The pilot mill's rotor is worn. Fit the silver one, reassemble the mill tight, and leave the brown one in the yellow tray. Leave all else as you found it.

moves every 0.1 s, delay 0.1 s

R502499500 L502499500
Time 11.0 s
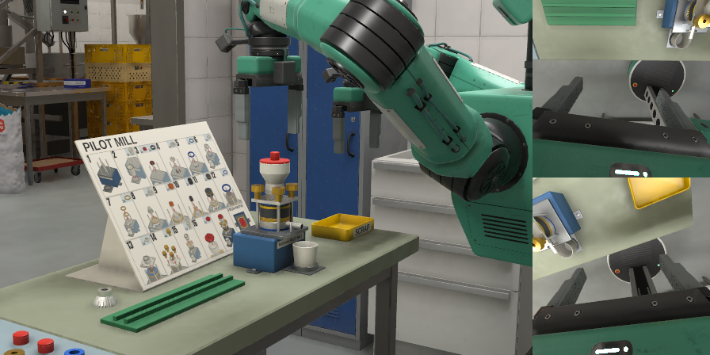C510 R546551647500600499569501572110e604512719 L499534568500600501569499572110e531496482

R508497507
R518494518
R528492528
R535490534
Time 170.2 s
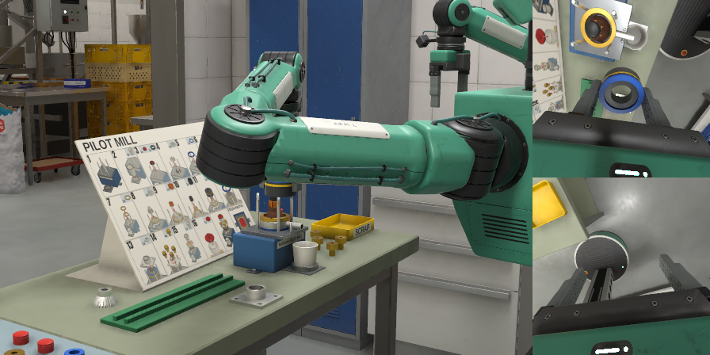C510 R608533712499600500569501572110e691513738 L505565601500600501586501450059e489533512

L504545478499497500500
L503547487500497500500
L502546494
L502540498500499500500
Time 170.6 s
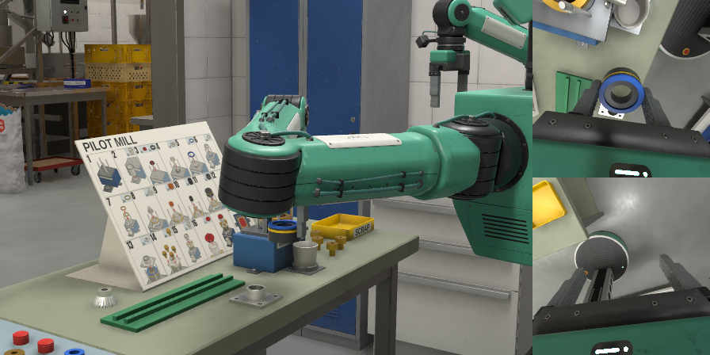C510 R608533712499600500569501572110e691513738 L506585591500600500589500454059e497540499

L502530499
L502517499
L501506500
L501499500
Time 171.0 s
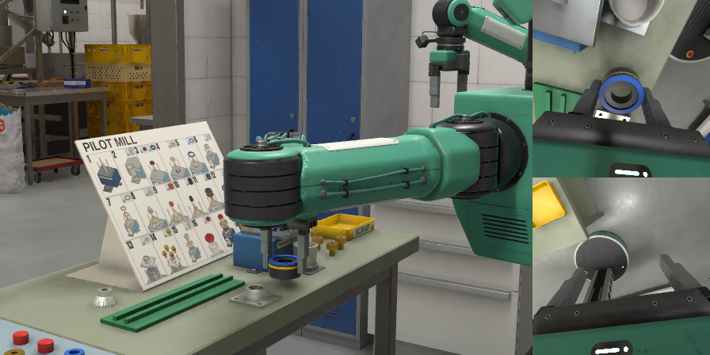C510 R608533712500600500569501572110e691513738 L506600590500600500589500455059e497543498

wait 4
L501498500
hold
hold
L501505500
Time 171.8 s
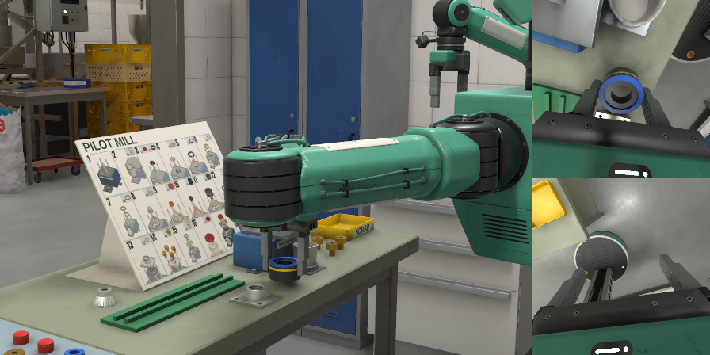C510 R608533712499600500569501572110e691513738 L506600591500600500589500455059e497543498

L501511499
L501508499
hold
hold
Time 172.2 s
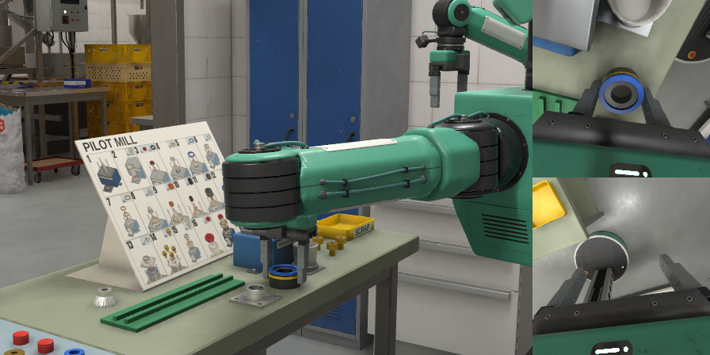C510 R608533712500600500569500572110e691513738 L506604591500600500589500455059e497544498

L501499500
L501500500
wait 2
L501501499500500500515
hold
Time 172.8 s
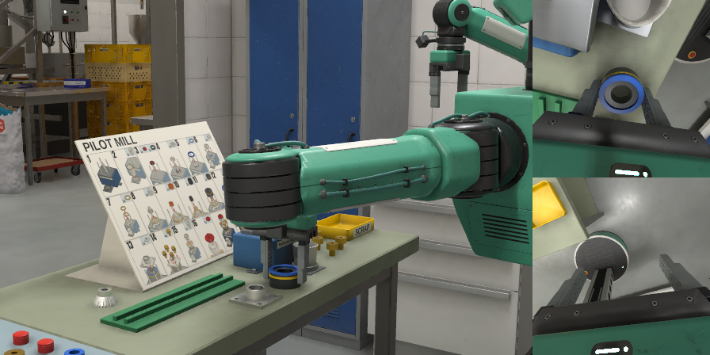C510 R608533712499600500569501572110e691513738 L506604591500600500589500455061e497544498

hold
hold
L501492500
L501479500
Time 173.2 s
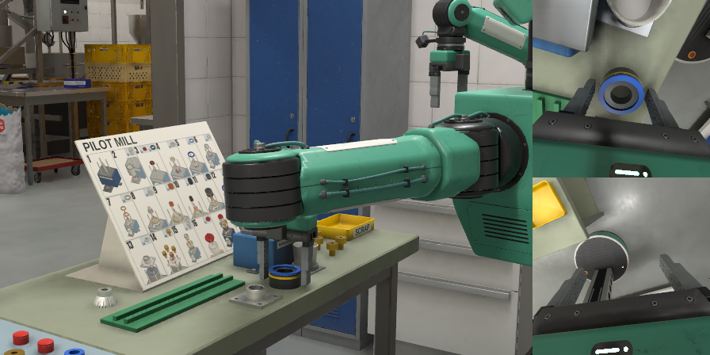C510 R608533712499600500569501572110e691513738 L506604591500600500589500455074e497544498

Re499499500 L501466500500504500500e500491500
L500456500500511500500
L500452502500524500500
L500453505500539500500
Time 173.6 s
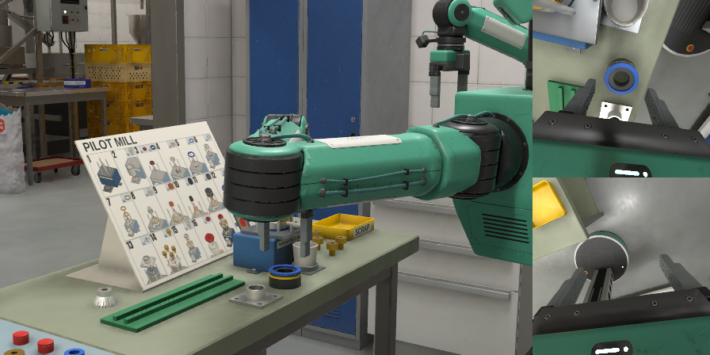C510 R609533712499600500569500572110e691513738 L506589591500600500583500444074e497541498

L499457509500548500500
L499463513500551500500
L499469518500551500500e486487525
L498473522500551501500
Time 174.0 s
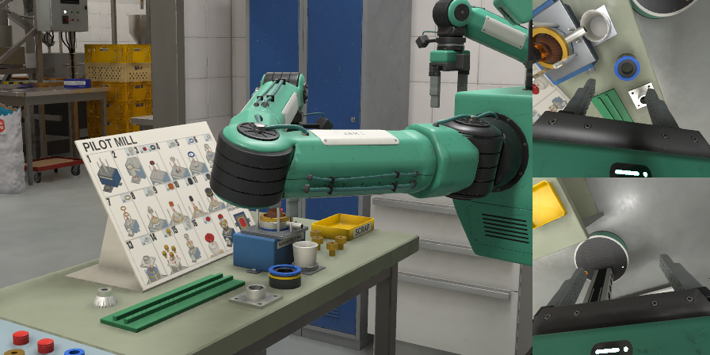C510 R608533712500600500569500572110e691513738 L505571595500600500526500403074e493537504

L497478525500551501500
L498483529500551500500
L497486532500551500500e485493536
L497488534500551500500e487491536
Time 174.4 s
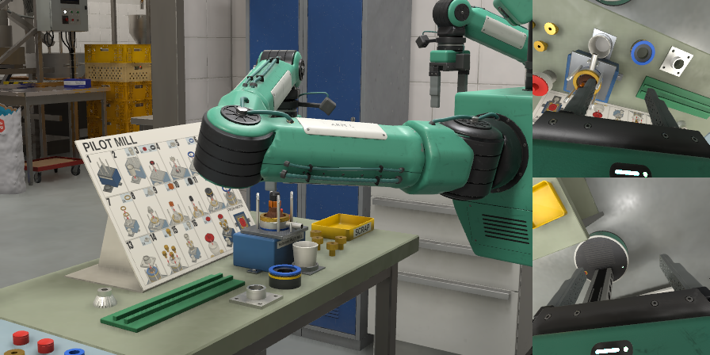C510 R608533712499600500569500572110e691513738 L504562607500600500451500413074e487533518

L497493535501549500500
L497501535501546500500
L497509528501538500500
L499515515500526500500
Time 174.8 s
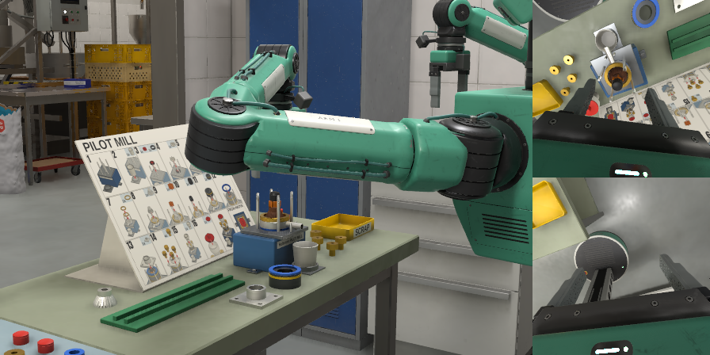C510 R609533712499600500569501572110e691513738 L503561623500600500406500467074e482531534

L500514504500515501500
L501507499501506501500
L501501498501501500500
L501499499
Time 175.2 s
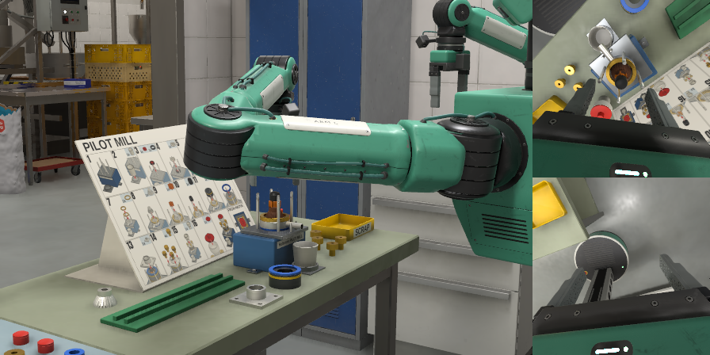C510 R609533712499600500569501572110e691513738 L502566625500600500401500486074e481533537

hold
L501499500500500500460
L501499499500500500460
L501499499500500500460
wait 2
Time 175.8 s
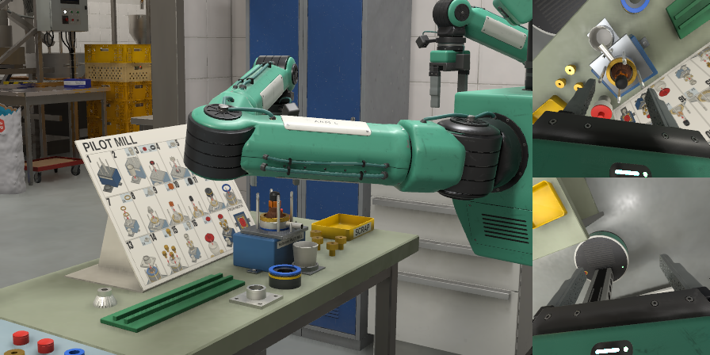C510 R609533712499600500569501572110e691513738 L502566625500600500401500486074e481533537

hold
L500499499500500500477
hold
L501503499
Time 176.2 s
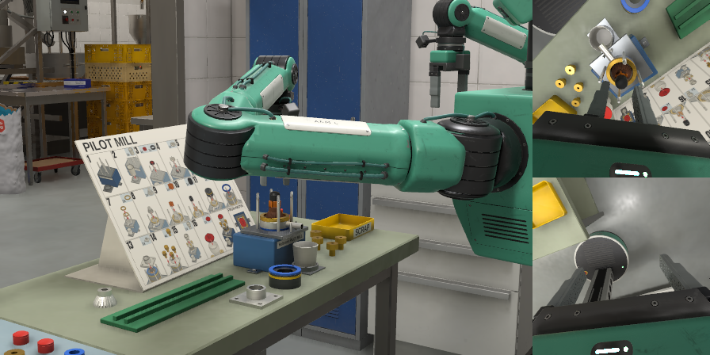C510 R609533712499600500569501572110e691513738 L502566625500600500401500486033e481533537

L501511499
L501515499
L501513499e500503498
L501508499
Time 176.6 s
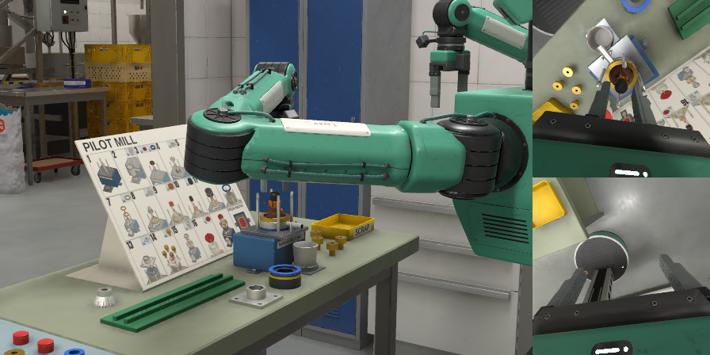C510 R609533712499600500569501572110e691513738 L502570625500600500401500486032e481535537

hold
hold
hold
L500499500500476500468
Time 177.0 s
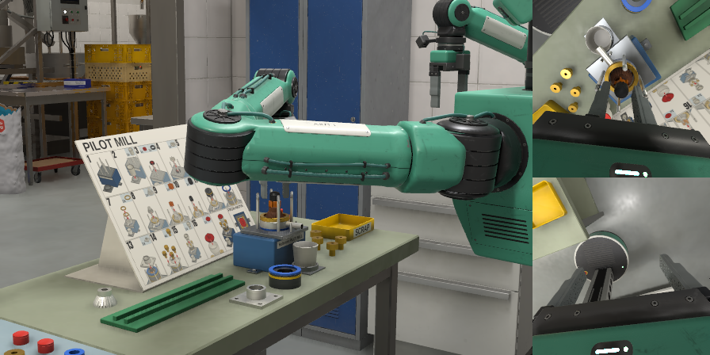C510 R609533712499600500569501572110e691513738 L502572625500600500401500486032e481535536

L500499499500452500500
L501500499500443500500e501494500
L501500499500443500500
L501500499500443500500
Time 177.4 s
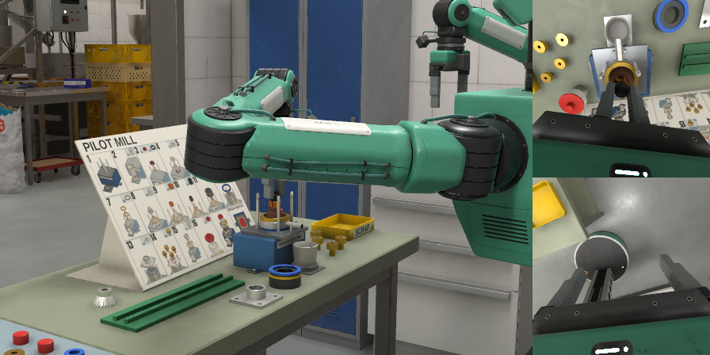C510 R609533712499600500569501572110e691513738 L502572625500600500432500427020e481534536

L501500499500443500500
L501500499500442500500e500496500
L502500500500442500500
L502500500500443500500
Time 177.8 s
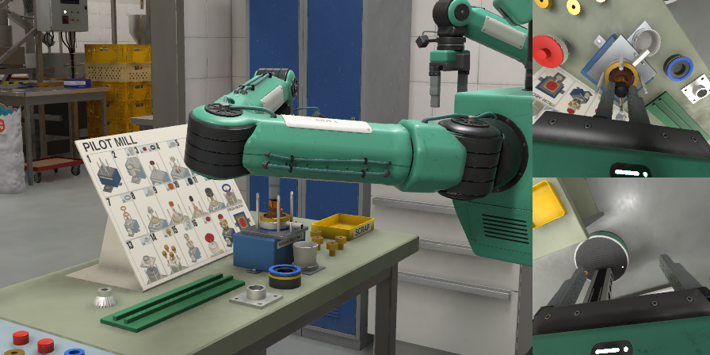C510 R608533712499600500569501572110e691513738 L502572625500600500512500401020e481533535

L501500500500443499500e501495502
L501500500500443499500
L501500500500443500500
L501500500500443500500e500497501
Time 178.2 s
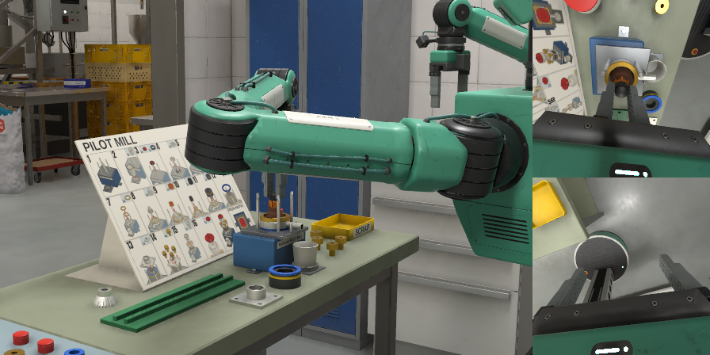C510 R609533712499600500569501572110e691513738 L502572625500600500583500444020e482531535

L501500501500443499500
L501500501500443499500e500496500
L501500501500443499500
L501500501500443499500e501494501
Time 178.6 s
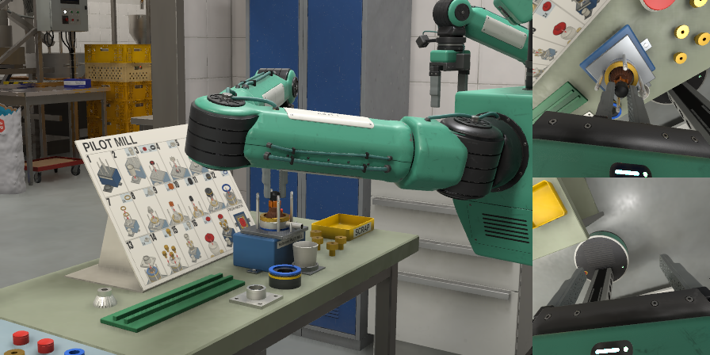C510 R609533712499600500569501572110e691513738 L502572625500600500596500527020e482529535

L500500501500443500500
L500500501500443500500
L500500500500442500500
L500500500500442500500e501494500
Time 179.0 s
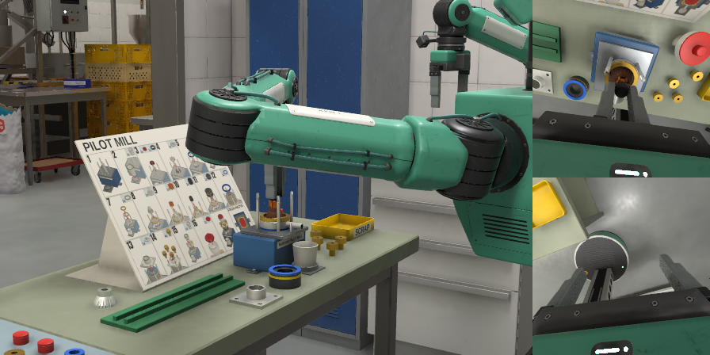C510 R609533712499600500569501572110e691513738 L502572625500600500543500590020e482527535

L500500500500443500500
L500500500500443500500
L500500500500443500500e501494501
L500500500500443500500
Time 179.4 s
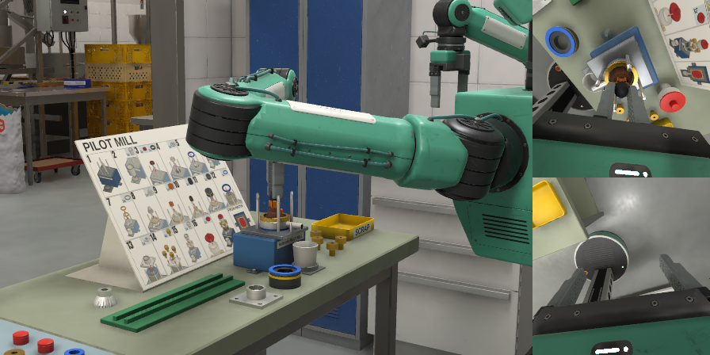C510 R609533712499600500569501572110e691513738 L502572625500600500459500591020e483526535

L500500500500447500500
L500500499500467500500
L500500499500488500500
hold
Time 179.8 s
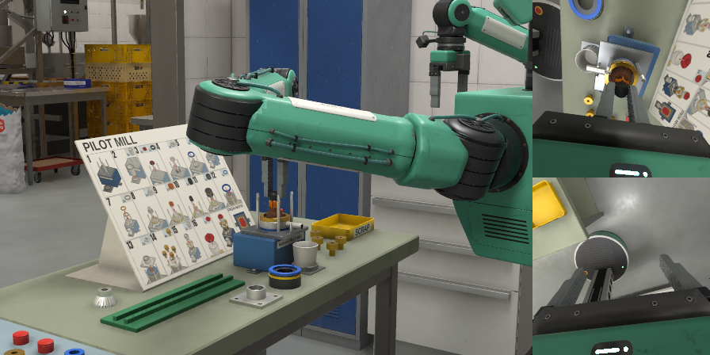C510 R609533712499600500569501572110e691513738 L502572625500600500414500551020e483524534

hold
L500500499500524500513
L500500499500549500500e499503502
L501499499500558500500
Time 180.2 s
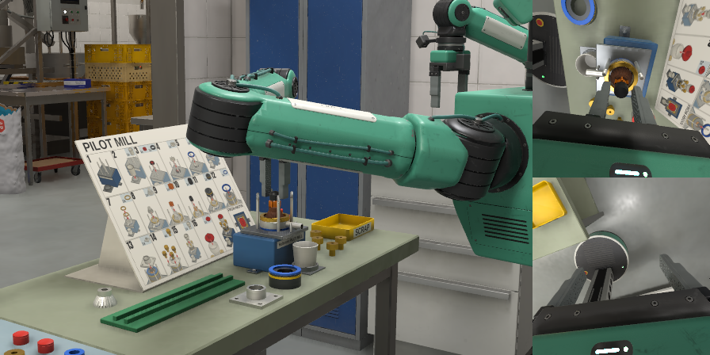C510 R609533712499600500569501572110e691513738 L502572625500600500436500577033e483525534

L501499499500558500500
L501499500500558500500e498505502
L501499500500558500500
L501499499500558500500e499503501
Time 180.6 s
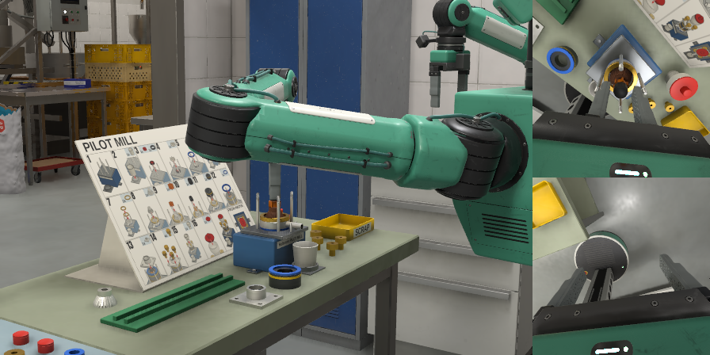C510 R609533712499600500569501572110e691513738 L502572625500600500508500600033e482526535

L501500499501558500500
L501499499501559500500
L501499499500559500500e499503503
L500499499500558500500
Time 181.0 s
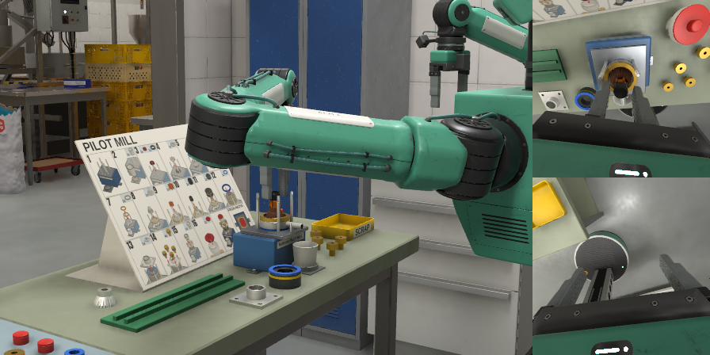C510 R609533712499600500569501572110e691513738 L502572625500600500582500557033e482529535

L500499500500558500500
L501500499500558501500e499504503
L501500499500558501500
L501499499500558500500
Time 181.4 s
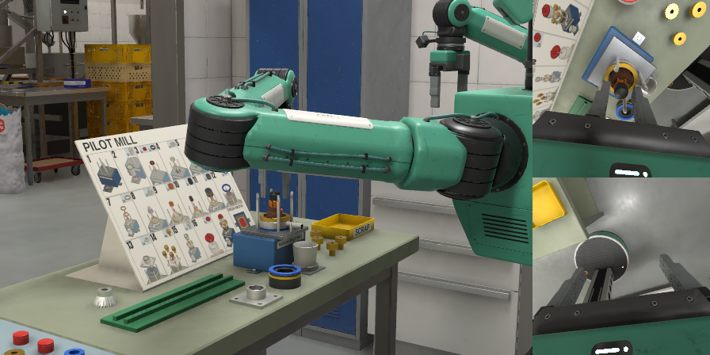C510 R609533712499600500569501572110e691513738 L502572625500600500596500473033e482530535

L501499500500558500500e499503503
L501499500501558500500
L501499499501558500500
L500499498500558500500e499505501
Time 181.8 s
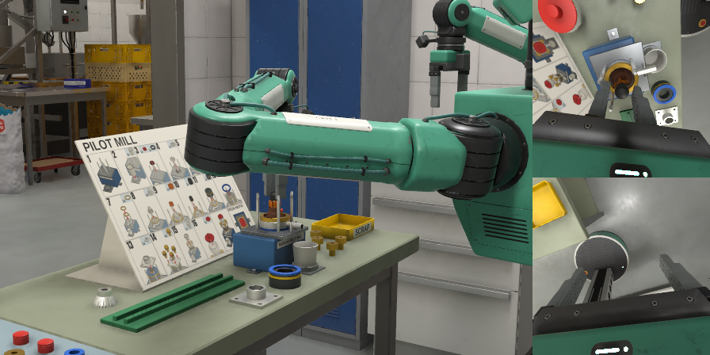C510 R609533712499600500569501572110e691513738 L502572625500600500541500409033e481532536

L500499499500558501500
L501499500500558500500e499502502
L501500500500558500500
L501499499501558500500
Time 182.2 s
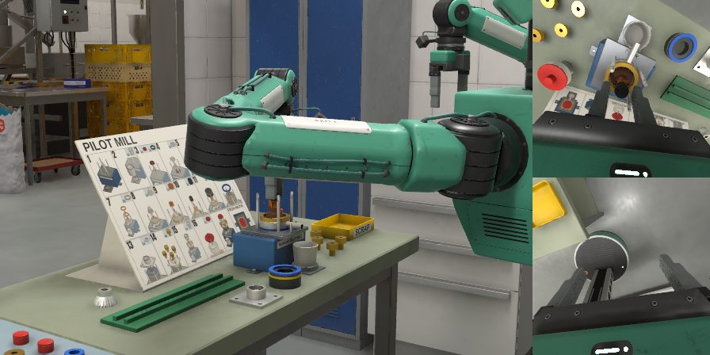C510 R609533712499600500569501572110e691513738 L502572625500600500456500410033e481533536

L501499499501559500500e500503502
L501499499500559500500
L501499499500554500500
L501500499500533500500
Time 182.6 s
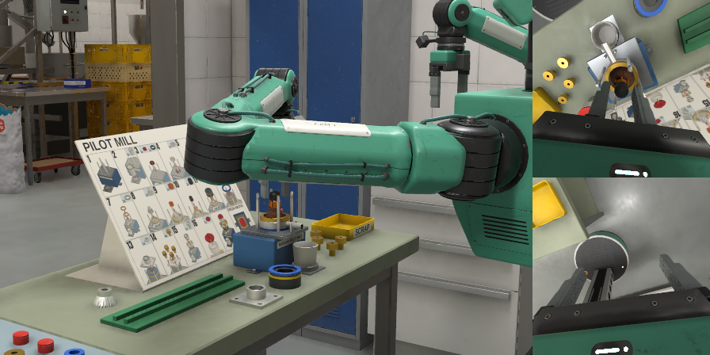C510 R609533712499600500569501572110e691513738 L502572625500600500403500476033e481535536

L501500499501512500500
L501499500
hold
L500499499500495500467
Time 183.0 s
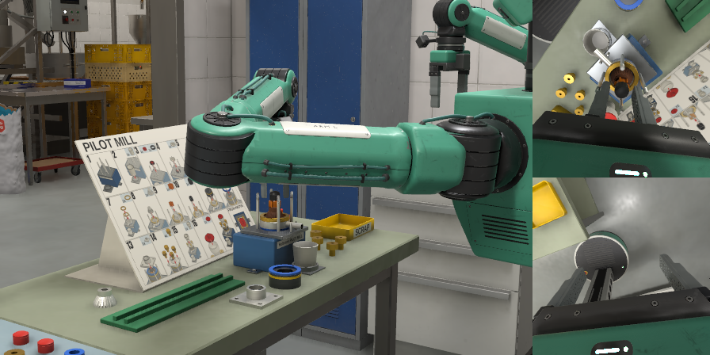C510 R609533712499600500569501572110e691513738 L502572625500600500400500496033e481536536

L500499499500475500500e500497500
L501499499499454500500
L501499499499444500500e500495501
L501499499500442500500
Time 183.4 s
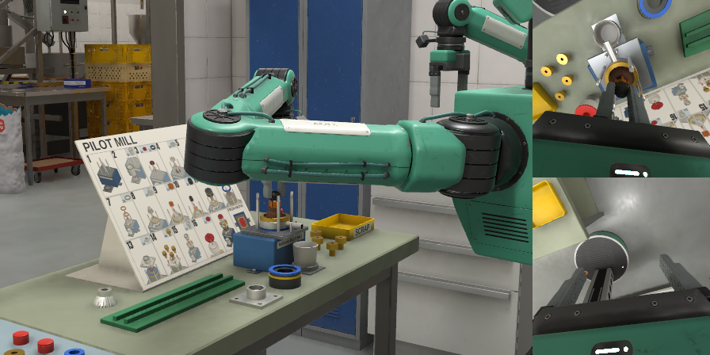C510 R608533712499600500569501572110e691512738 L502572625500600500413500451019e481535536

L501499499500442500500
L501499499499442500500e500495501
L502499500499442500500
L502499500500442500500
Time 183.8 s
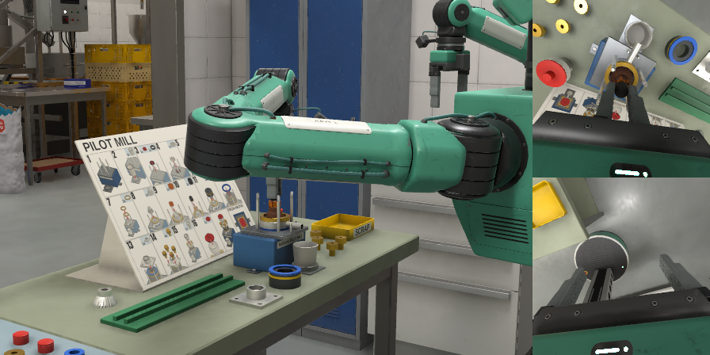C510 R608533712499600500569501572110e691513738 L502572625500600500482500402019e481534536

L502499500500442500500e500496500
L502499500500441499500
L502499500500441499500e501494501
L502499500500442500500
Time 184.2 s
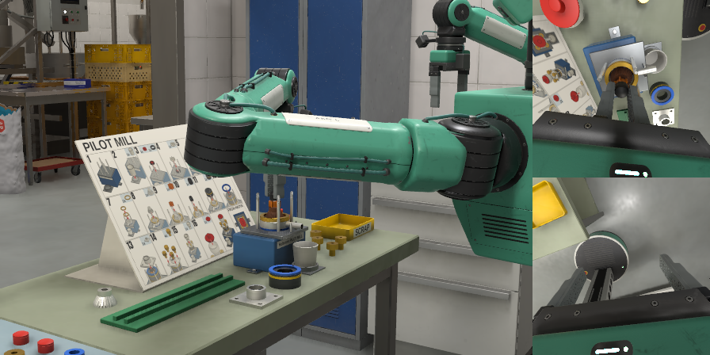C510 R608533712499600500569500572110e691513738 L502572625500600500564500424019e481532535

L502499500500442500500
L501499501500442499500e500496501
L501499501500442499500
L501499501500442500500
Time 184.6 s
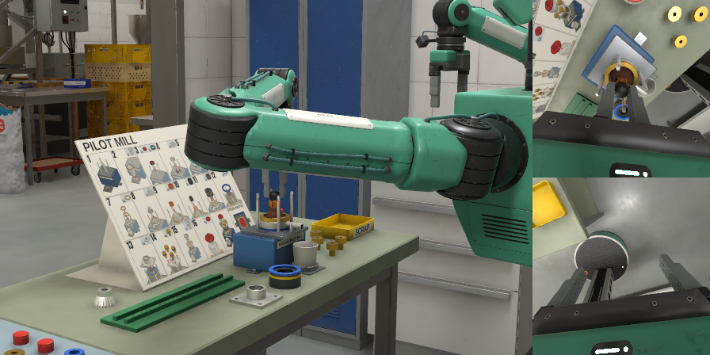C510 R609533712499600500569500572110e691513738 L502572625500600500600500501019e482530535

L501499501500442500500e500496501
L501499501500442500500
L501499501500441500500e501493501
L501499500500441500500
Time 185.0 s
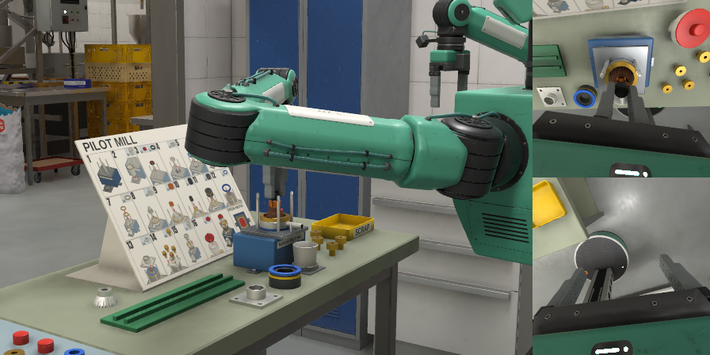C510 R608533712499600500569501572110e691512738 L502572625500600500563500577019e482528535

L501499500500442500500
L500499500501442500500
L500499500500442500500e501494500
L500499500500442500500
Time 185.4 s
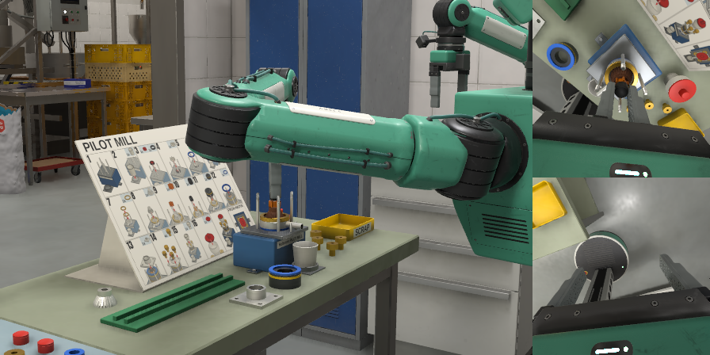C510 R609533712499600500569501572110e691513738 L502571625500600500481500598019e482526535

L500499500500442500500
L500499500500446500500e501494501
L501499500500466500500
L501500500500488500500
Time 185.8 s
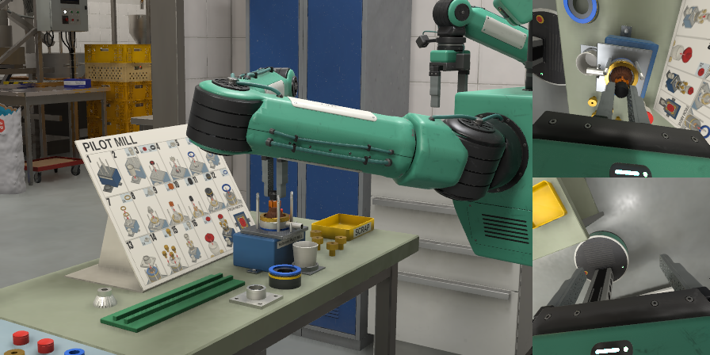C510 R609533712499600500569501572110e691513738 L502571625500600500416500554019e483524534

L501500499500498500500
hold
L501500499500504500513
L501500499500525500500
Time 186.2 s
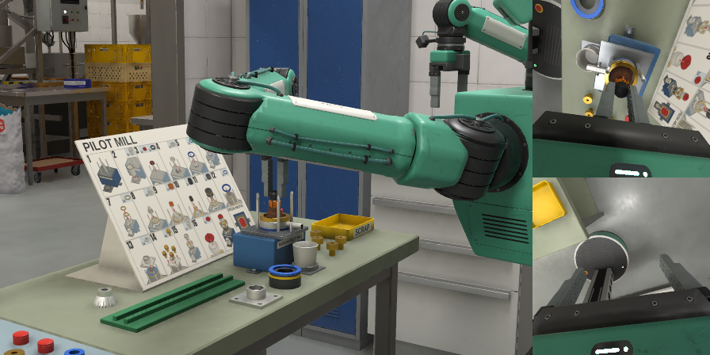C510 R609533712499600500569501572110e691513738 L502571625500600500414500550019e483523534

L501499499500546500500
L500499500500556500500e498505502
L500499500500558500500
L501499499500558500500
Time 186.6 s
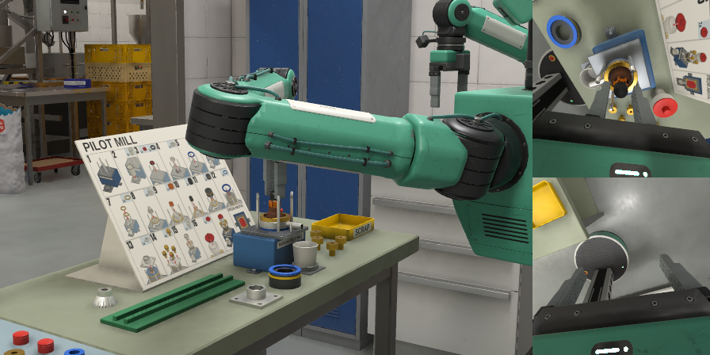C510 R609533712499600500569501572110e691513738 L502572625500600500465500594032e483525534

L501499499501558500500e500502501
L501500499501558500500
L501499499500558500500
L500499499500559500500
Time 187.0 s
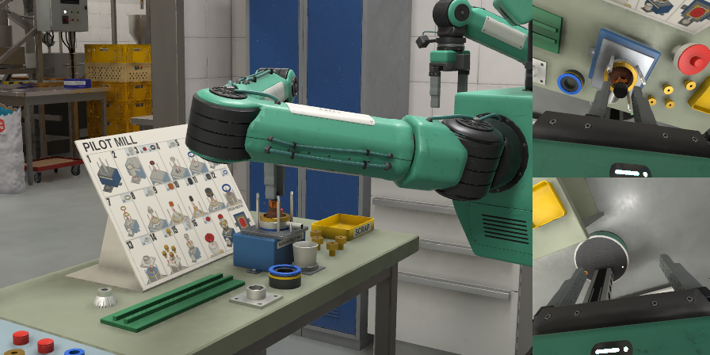C510 R609533712499600500569501572110e691513738 L502572625500600500549500587032e482527534

L500499500500559500500e498505502
L501499499500558501500
L501499499501558501500e500501502
L501500499500558500500
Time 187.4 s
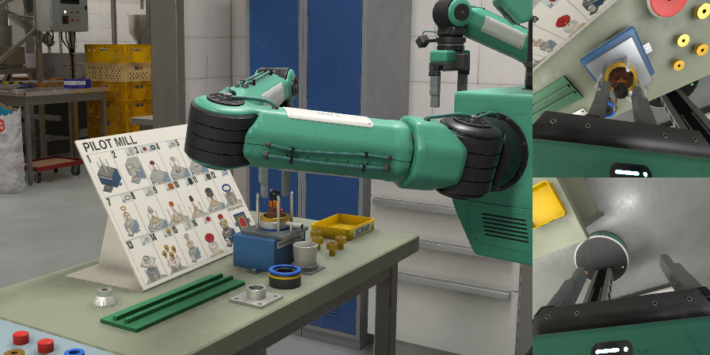C510 R609533712499600500569501572110e691512738 L502571625500600500599500517032e482529535

L501499499500558500500
L501499500500558500500
L500499500500558500500e499502502
L500500499500558500500
